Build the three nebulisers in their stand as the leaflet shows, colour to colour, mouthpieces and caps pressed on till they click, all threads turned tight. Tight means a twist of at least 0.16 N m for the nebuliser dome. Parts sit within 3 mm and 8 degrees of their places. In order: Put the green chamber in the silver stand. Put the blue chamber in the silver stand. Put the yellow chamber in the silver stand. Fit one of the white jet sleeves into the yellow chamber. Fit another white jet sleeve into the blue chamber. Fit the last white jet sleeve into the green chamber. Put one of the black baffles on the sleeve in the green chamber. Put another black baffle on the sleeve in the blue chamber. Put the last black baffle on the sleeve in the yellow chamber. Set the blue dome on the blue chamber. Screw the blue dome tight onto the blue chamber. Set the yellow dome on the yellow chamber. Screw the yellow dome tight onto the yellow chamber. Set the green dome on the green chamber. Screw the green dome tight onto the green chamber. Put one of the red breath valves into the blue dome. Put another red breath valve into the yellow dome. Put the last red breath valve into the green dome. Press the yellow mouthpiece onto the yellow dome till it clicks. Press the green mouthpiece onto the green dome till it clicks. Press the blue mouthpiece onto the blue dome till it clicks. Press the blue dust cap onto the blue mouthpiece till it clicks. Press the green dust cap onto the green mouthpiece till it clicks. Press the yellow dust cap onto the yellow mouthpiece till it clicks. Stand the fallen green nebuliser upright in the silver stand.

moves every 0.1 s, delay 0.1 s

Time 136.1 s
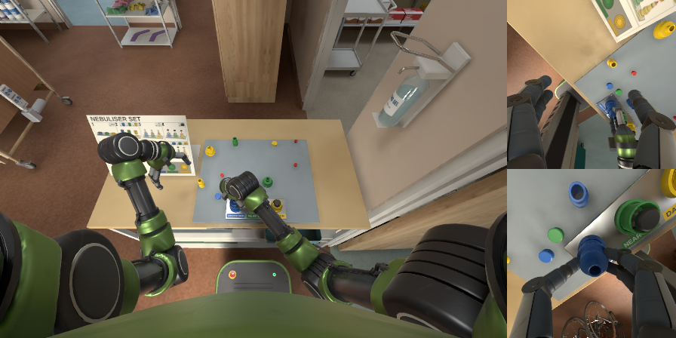C561 R477702325503600498582496442030t500478643i512525646m488525645e546656251 L424662336500600501569499572120t500568647i512431647m488431647e437655257 E500560

hold
R500500500
Rt500528487i500475491m500476492
R500499500t500510497i500491498m500491498
Rt500499500i500501500m500501500
Rt500498500i500502500m500502500
Rt500497500i500503500m500503500
R501500499t500497500i500502500m500503500
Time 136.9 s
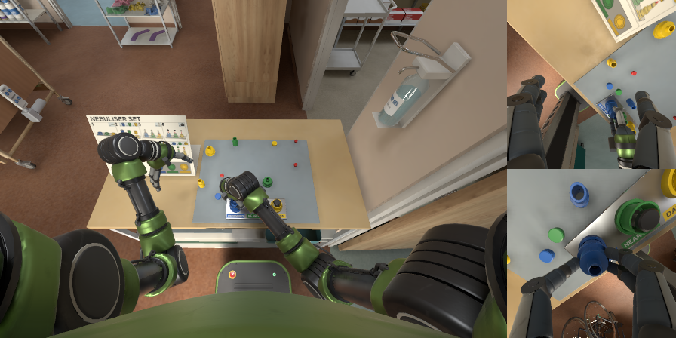C561 R477702325503600498582496442034t500476644i512527646m488527646e546656251 L424662336500600501569499572126t500575646i512426647m488426647e437655257 E500560

Ri500502500
hold
R501498499t500496500i500503500m500503500 L501500500t500496500i500504500m500505500
R501491499t500495501i500503500m500503500 L502498507500497500500t500488500i500512500m500512500
R505483499t500494501i500503500 L504497517500494500500i500512500m500512500
